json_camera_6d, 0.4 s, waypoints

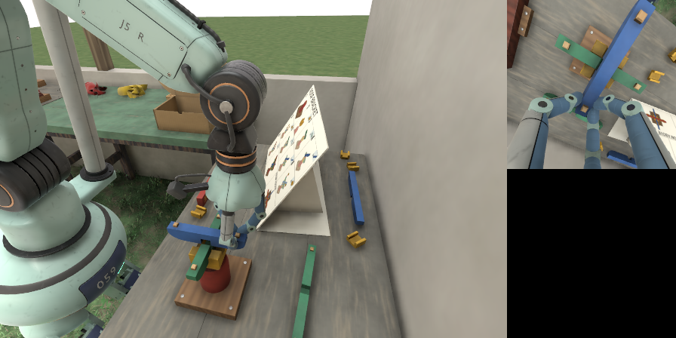R -30 116 459, -3 83 55, 25 -53 81, 10, tips 0 -22 146, 7 6 143, -6 6 143. Base. Camera 527, -3 -82 -57
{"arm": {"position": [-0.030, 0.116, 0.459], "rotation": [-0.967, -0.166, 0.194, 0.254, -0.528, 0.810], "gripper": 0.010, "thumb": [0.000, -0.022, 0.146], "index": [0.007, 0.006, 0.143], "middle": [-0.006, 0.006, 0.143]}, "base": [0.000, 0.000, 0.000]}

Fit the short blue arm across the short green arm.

{"arm": {"position": [-0.030, 0.124, 0.465], "rotation": [-0.967, -0.166, 0.195, 0.254, -0.528, 0.810], "gripper": 0.000, "thumb": [0.000, 0.005, 0.132], "index": [0.005, -0.011, 0.137], "middle": [-0.002, -0.012, 0.136]}, "base": [0.000, 0.000, 0.000]}
